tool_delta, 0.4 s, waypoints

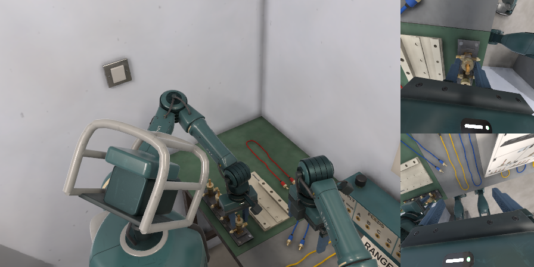R 200 828 594, 0 100 0, 39 0 -92, 110. L 42 1020 781, 0 100 -1, -93 0 -36, 33. Base. Camera 1096, -5 64 77, 100 8 0

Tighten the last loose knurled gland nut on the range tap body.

R500500500 L500500500500500504481
